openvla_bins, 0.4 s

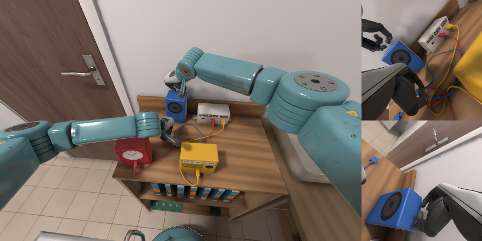R -12 -130 628, 24 37 90, -81 -44 39, 5, tips 17 33 106, 18 61 108, 6 44 74. L -55 69 610, -3 65 76, -27 72 -64, 0, tips 16 -39 105, 19 -53 108, 6 -45 63. Base. Head 6 49. Camera 542, 0 -66 -75

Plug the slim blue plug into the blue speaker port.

127 129 127 126 132 135 12 128 128 128 128 128 128 128 128 128 130 123 134 128 167 171 0 128 128 128 128 128 128 128 128 128 128 128 128 128 128
